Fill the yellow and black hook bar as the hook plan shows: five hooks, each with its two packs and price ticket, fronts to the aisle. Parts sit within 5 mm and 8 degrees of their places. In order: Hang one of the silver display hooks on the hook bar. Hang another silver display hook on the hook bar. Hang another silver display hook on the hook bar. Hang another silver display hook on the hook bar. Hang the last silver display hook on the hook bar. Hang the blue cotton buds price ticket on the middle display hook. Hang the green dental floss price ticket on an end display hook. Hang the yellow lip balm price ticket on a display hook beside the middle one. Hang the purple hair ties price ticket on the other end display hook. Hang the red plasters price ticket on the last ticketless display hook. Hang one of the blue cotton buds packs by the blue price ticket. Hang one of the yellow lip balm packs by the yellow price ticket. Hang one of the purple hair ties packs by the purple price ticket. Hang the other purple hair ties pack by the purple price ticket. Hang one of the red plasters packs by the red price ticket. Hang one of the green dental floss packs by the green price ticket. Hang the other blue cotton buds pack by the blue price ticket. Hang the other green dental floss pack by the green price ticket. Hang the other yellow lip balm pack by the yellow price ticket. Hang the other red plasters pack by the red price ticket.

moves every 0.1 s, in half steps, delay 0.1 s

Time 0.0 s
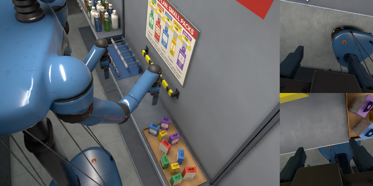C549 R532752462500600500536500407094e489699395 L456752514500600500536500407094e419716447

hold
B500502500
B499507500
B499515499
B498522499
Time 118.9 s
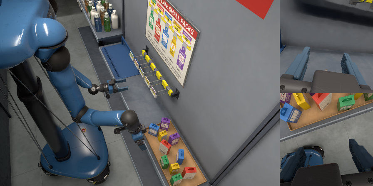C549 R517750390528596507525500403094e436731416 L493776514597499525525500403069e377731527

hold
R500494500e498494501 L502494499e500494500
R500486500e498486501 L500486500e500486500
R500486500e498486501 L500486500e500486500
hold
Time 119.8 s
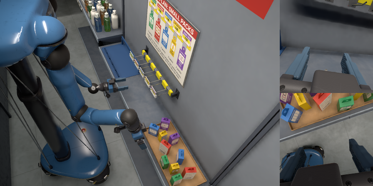C549 R517748390528596507525500403094e436729416 L493774514597500525525500403069e377729527

B496484501
B495477501
B493470502
B492464503
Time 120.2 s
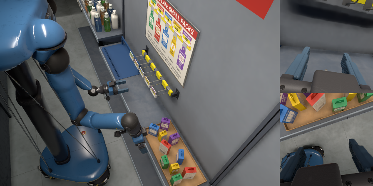C549 R518748382528596507525500403094e437729409 L494774506597500525525499403069e377729521

B491460503
B490457503
B489455503
B489453503
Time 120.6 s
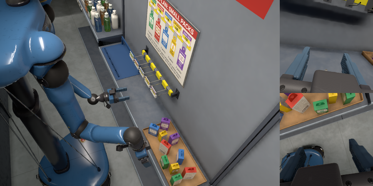C549 R521748365528596507526500404094e440729392 L496774488597500526526500403069e379729503

B490453503
B490454503
B490457503
B491461502
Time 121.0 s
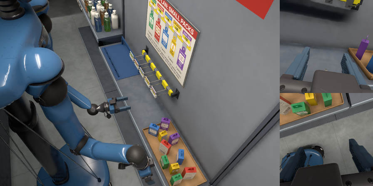C549 R525748344528596508527500404094e443729371 L499774468596500527527500404069e382729481

B492466502
B493471502
B495478502
B497485501
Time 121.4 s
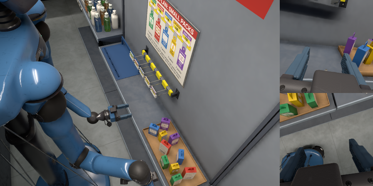C549 R528748331528596508528500404094e446729356 L501774454596500527527500404069e384729466

B498492500
hold
hold
hold
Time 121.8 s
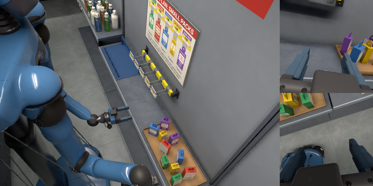C549 R528748328528596508528500404094e447729351 L501774451596500527527500404069e384729461

hold
L499498498501500502500
hold
hold
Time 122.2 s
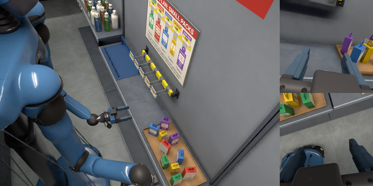C549 R528748328528596508528500404094e447729352 L501774451596500527527500404069e384729461

hold
hold
R500502517502508504460 L500500500500500500505
R502506538503516507460
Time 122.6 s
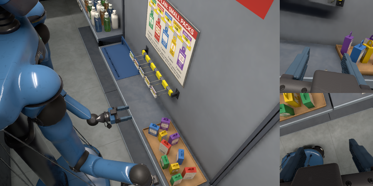C549 R528748328527596508527500404094e447729351 L501774451596500527527500404069e384729461

R507510564502518510460
R509512587501518508500 L501498502
R511514601503518507460
R510514604503518507460
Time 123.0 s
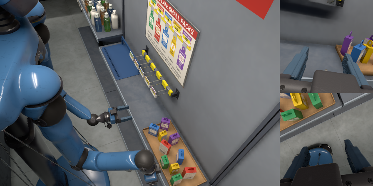C549 R530751344522597506513503401069e447729354 L501774451596500527527500404074e384729461

R509512602503518507461
R511512601503516507500
R511514601503518507500
R511514601501518508500
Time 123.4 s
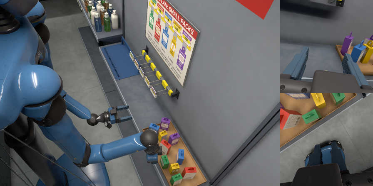C549 R533754367517598504499504400022e449729357 L501774451596500527527500404074e384729461

R512514603501518508500
R512512605503518507500
R510512604503518507500
R511512601501518508500
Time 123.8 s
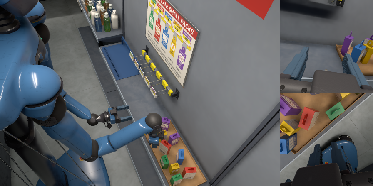C549 R535757390511599502485504401022e457727363 L501774451596500527527500404074e384729461

R511514601501518508500
R512514603501518508500
R512512603500518506500
R510510595500518506500
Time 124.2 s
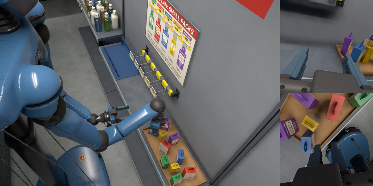C549 R538761413505600501471502404022e466723373 L501774451596500527527500404074e384729461

R508508572500518506500
R506504547500518506500
R503500523
R500498506501504502500
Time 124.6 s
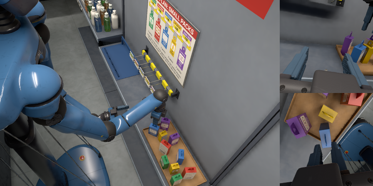C549 R539762427500600499458500409022e474717382 L501774451596500527527500404074e384729461

hold
hold
R499512498
R498524501
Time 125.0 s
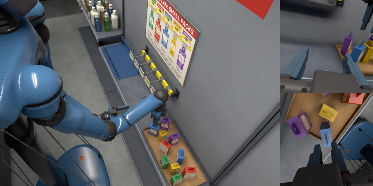C549 R539762427500600500457500410022e474717383 L501774451596500527527500404074e384729461

R494534502502498499500
R494540502
R497542499
R499538498
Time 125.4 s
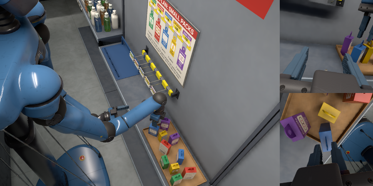C549 R538771427500600500458500409022e473718382 L501774451596500527527500404074e384729461

R500528500
R500518500
R500508500
hold
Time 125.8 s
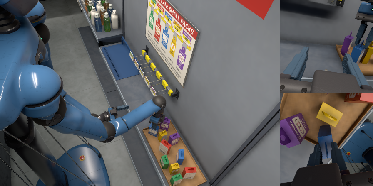C549 R538776427500600500458500409022e473718382 L501774451596500527527500404074e384729461

hold
R498500501500502500478
hold
R500500500500500500500
hold
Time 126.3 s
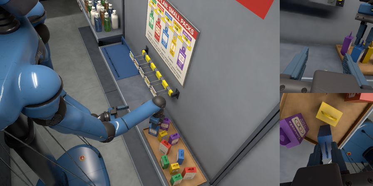C549 R538776428500600500457501410022e472718382 L501774451596500527527500404074e384729461

hold
hold
R499494498
R499488498
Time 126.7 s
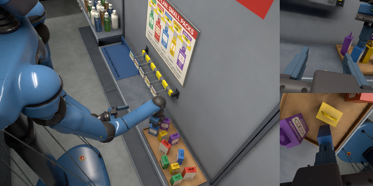C549 R538776427500600501457501410002e472718382 L501774451596500527527500404074e384729461

R498478501
R499464503
R489460509500508500500
R474466517500524500500
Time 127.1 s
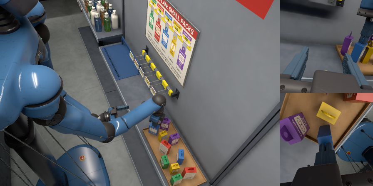C549 R538772427500600501457501410002e472718382 L501774451596500527527500404074e384729461

R461478527500534500500
R451486535500536500500
R446490537501536502500
R445492540501536502500
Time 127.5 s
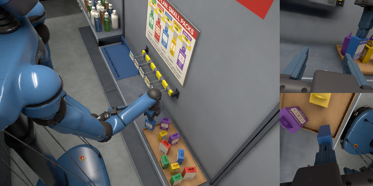C549 R530766433501600500438501421002e469719383 L501774451596500527527500404074e384729461

R449494544500536500500
R457496548500536500500
R463496552501536502500
R467498557501536502500
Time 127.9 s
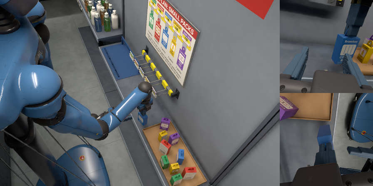C549 R519765443501600500419501442002e464720386 L501774451596500527527500404074e384729461

R475500549500536500500
R483498533500536500500
R490498517500528500500
R496498506502514499500
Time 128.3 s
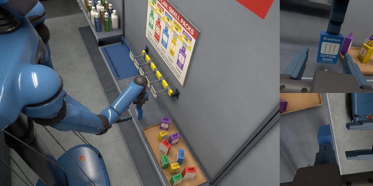C549 R514765453500600500406500466002e464718391 L501774451596500527527500404074e384729461

hold
R500500500
hold
L505500502
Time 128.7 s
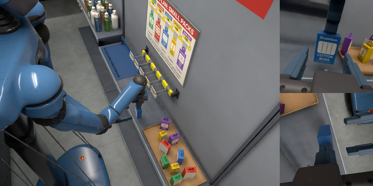C549 R513765454500600501404501472002e464718392 L501774451596500527527500404074e384729461

L515498505499500498500
L528496506
L538498508502500499500
L541500511
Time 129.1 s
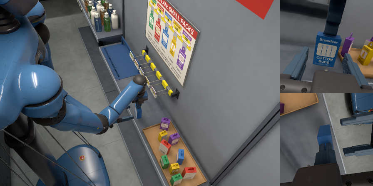C549 R513765454501600501404501472002e464718392 L504774452596500527527500404074e386729460

L541498511
L534498510
L523500508
L512498504
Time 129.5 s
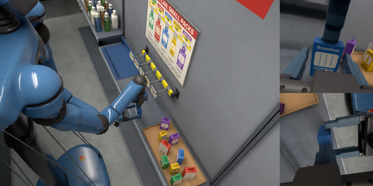C549 R513765454500600501404501472002e464718392 L513774454596499527527500404074e393730457

L504500500
hold
hold
L500498500500500500479
